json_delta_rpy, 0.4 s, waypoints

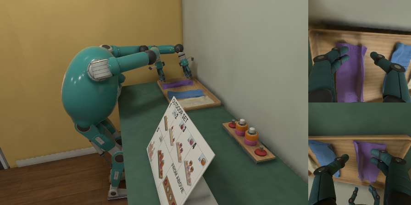R 487 154 77, 20 -19 -96, 0 98 -19, 51, tips 0 -35 145, 12 34 146, -12 34 147. L 704 161 72, 28 -21 -94, -1 -98 22, 51, tips 0 35 145, 12 -34 147, -12 -34 147. Base. Camera 196 -1453 667, 11 89 -43, 98 -16 -9

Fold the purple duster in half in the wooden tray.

{"right": {"position": {"x": 0.5, "y": 3.9, "z": 26.7}, "rotation": {"roll": 2.4, "pitch": 0.0, "yaw": 0.5}, "grip": 0.52, "thumb": {"thumb_x": 0.0, "thumb_y": -7.8, "thumb_z": 0.0}, "index": {"index_x": 0.0, "index_y": 8.9, "index_z": 0.0}, "middle": {"middle_x": 0.0, "middle_y": 8.8, "middle_z": 0.0}}, "left": {"position": {"x": -1.9, "y": 2.4, "z": 22.3}, "rotation": {"roll": 1.6, "pitch": 0.4, "yaw": 0.1}, "grip": 0.53, "thumb": {"thumb_x": 0.0, "thumb_y": 8.9, "thumb_z": 0.0}, "index": {"index_x": 0.0, "index_y": -8.7, "index_z": 0.0}, "middle": {"middle_x": 0.0, "middle_y": -8.9, "middle_z": 0.0}}, "base": {"forward": -0.1, "left": 0.1, "turn_left": 0.0}}
